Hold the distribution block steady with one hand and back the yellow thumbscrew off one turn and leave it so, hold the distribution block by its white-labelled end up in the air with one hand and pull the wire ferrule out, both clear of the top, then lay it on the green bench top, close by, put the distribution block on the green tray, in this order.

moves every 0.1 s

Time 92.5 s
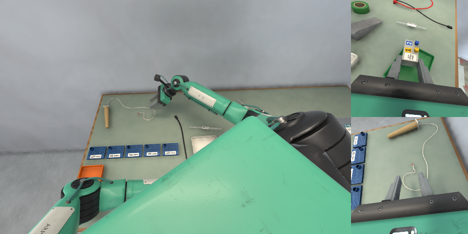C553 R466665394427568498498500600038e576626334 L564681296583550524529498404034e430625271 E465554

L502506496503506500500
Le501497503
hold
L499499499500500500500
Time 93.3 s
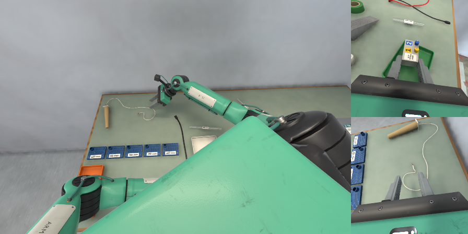C553 R466665394427568498498500600038e576626334 L563683295584550522525499403034e431623272 E465554

L499504498
L499505499
L500505499
L500505499
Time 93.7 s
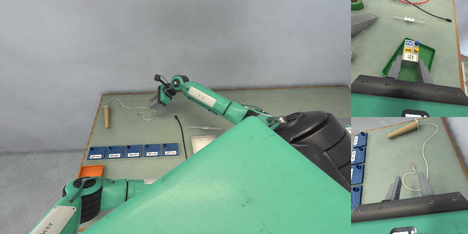C553 R466665394427568498498500600038e576626334 L563685295584550522525499403034e431624271 E465554

L500505498
L500505498
L499499499
hold
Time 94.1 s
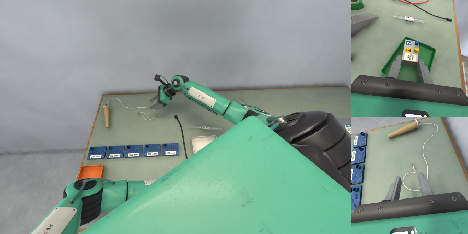C553 R466665394427568498498500600038e576626334 L563686295584549522525499403034e432625270 E465554

hold
hold
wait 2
L500499499500500500510
hold
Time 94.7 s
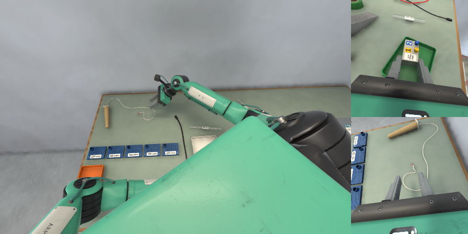C553 R466665394427568498498500600038e576626334 L563686295584550522525499403034e432625271 E465554

hold
hold
L499497498
L496489497
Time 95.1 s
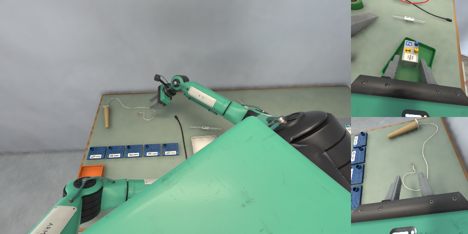C553 R466665394427568498498500600038e576626334 L563685295584550522525499403044e432624271 E465554

L493480497500500500503
L489470496
L485464495500500500505
L484464494
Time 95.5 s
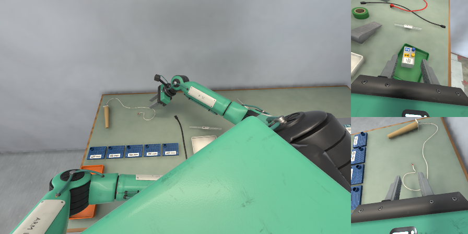C553 R466665394427568498498500600038e576626334 L558672294584550522526499403052e425619275 E465554

L485469494500500500504
L487474495e483486506
L490480496e486490504
L495489497e493494503
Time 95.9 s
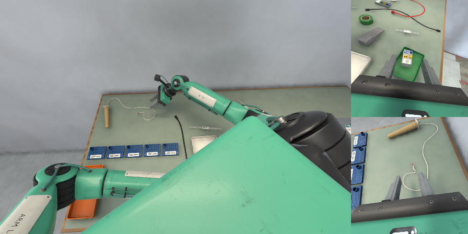C553 R466665394427568498498500600038e576626334 L553662293584550522526499403056e418613278 E465554

Le498497502
L500499499
hold
hold
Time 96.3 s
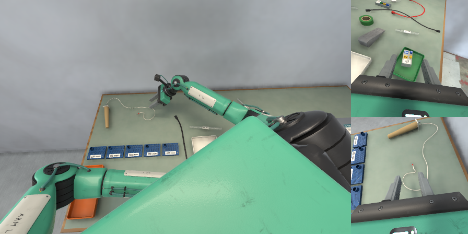C553 R466665394427568498498500600038e576626334 L553662293584550522526499403056e417612278 E465554

hold
hold
hold
hold
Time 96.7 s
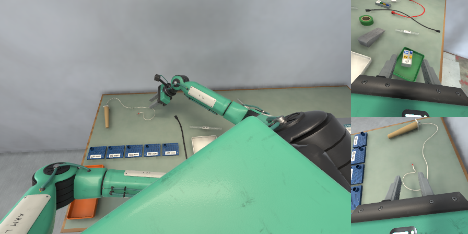C553 R466665394427568498498500600038e576626334 L553662293584550522526499403056e417612278 E465554

done
